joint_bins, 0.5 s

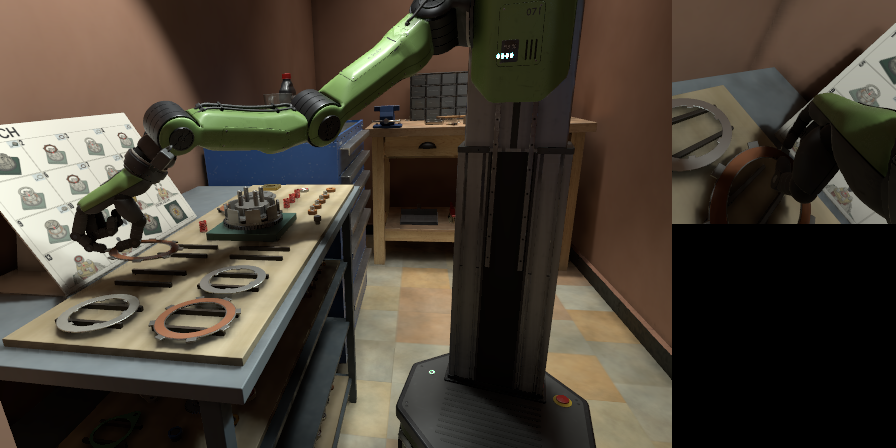R joints 45 33 47 -63 37, 633 -561 884, 5 -5 -100, 58 -81 7, 5, tips 17 32 107, 18 60 108, 7 44 66, -10 42 59. Torso joints 699. Base. Camera 1056 27 1121, -86 -40 -31, -40 91 -5

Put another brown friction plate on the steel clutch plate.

127 128 129 127 128 2 128 128 128 128 128 128 128 128 128 128 128 128 165 128 128 128
